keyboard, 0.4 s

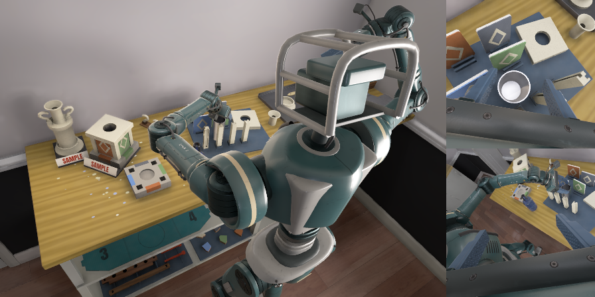R 361 412 844, -79 61 -5, 21 33 92, 110. L 65 819 1046, 28 76 58, 90 0 -44, 74. Base. Camera 968, 6 70 71, 100 -9 0

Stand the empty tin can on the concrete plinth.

L> a4 f8 q1
